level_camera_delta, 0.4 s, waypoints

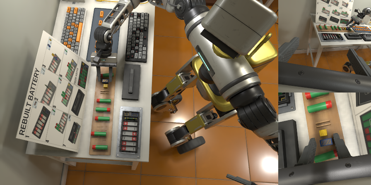R -112 1013 469, -1 82 -57, -100 0 2, 40. L 309 821 -22, -87 29 41, 41 -4 91, 110. Base. Camera 1059, 4 93 37, 100 -4 0

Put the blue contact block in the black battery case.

R500514500 L500500499 B499500500
